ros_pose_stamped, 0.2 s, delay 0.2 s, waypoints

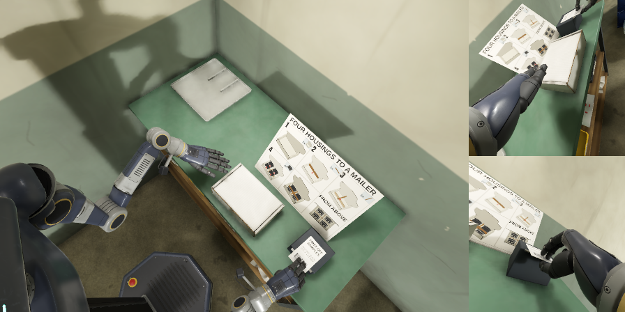R 521 -296 898, 82 -5 -57, 56 -19 81, 11, tips 15 33 124, 24 59 125, 7 58 126, -10 40 66, -22 39 59. L 488 188 928, 7 -8 -99, -68 73 -11, 29, tips 56 -104 74, 27 -143 97, 4 -153 102, -18 -145 98, -40 -123 85. Base. Camera 275 -213 1906, 32 33 -89, 75 -66 2
right_pose: {position: {x: 0.5210, y: -0.2960, z: 0.8984}, orientation: {x: 0.692, y: 0.555, z: 0.343, w: 0.309}}
right_gripper: {position: 0.0106}
right_thumb: {thumb_x: 0.0153, thumb_y: 0.0330, thumb_z: 0.1241}
right_index: {index_x: 0.0237, index_y: 0.0591, index_z: 0.1252}
right_middle: {middle_x: 0.0065, middle_y: 0.0580, middle_z: 0.1255}
right_ring: {ring_x: -0.0099, ring_y: 0.0400, ring_z: 0.0658}
right_little: {little_x: -0.0217, little_y: 0.0390, little_z: 0.0593}
left_pose: {position: {x: 0.4877, y: 0.1880, z: 0.9277}, orientation: {x: -0.367, y: 0.929, z: -0.050, w: 0.021}}
left_gripper: {position: 0.0295}
left_thumb: {thumb_x: 0.0556, thumb_y: -0.1039, thumb_z: 0.0739}
left_index: {index_x: 0.0268, index_y: -0.1435, index_z: 0.0969}
left_middle: {middle_x: 0.0041, middle_y: -0.1532, middle_z: 0.1022}
left_ring: {ring_x: -0.0177, ring_y: -0.1452, ring_z: 0.0976}
left_little: {little_x: -0.0401, little_y: -0.1227, little_z: 0.0852}
base: {forward: 0.0000, left: 0.0000, turn_left: 0.000}

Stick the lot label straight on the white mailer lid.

right_pose: {position: {x: 0.5210, y: -0.2959, z: 0.8976}, orientation: {x: 0.693, y: 0.558, z: 0.340, w: 0.306}}
right_gripper: {position: 0.0058}
right_thumb: {thumb_x: 0.0153, thumb_y: 0.0370, thumb_z: 0.1241}
right_index: {index_x: 0.0237, index_y: 0.0551, index_z: 0.1252}
right_middle: {middle_x: 0.0065, middle_y: 0.0593, middle_z: 0.1253}
right_ring: {ring_x: -0.0099, ring_y: 0.0401, ring_z: 0.0657}
right_little: {little_x: -0.0215, little_y: 0.0390, little_z: 0.0592}
left_pose: {position: {x: 0.4879, y: 0.1873, z: 0.9279}, orientation: {x: -0.367, y: 0.929, z: -0.050, w: 0.020}}
left_gripper: {position: 0.0284}
left_thumb: {thumb_x: 0.0565, thumb_y: -0.1039, thumb_z: 0.0739}
left_middle: {middle_x: 0.0040, middle_y: -0.1525, middle_z: 0.1019}
left_ring: {ring_x: -0.0186, ring_y: -0.1442, ring_z: 0.0986}
left_little: {little_x: -0.0401, little_y: -0.1228, little_z: 0.0851}
base: {forward: -0.0004, left: -0.0005, turn_left: 0.000}
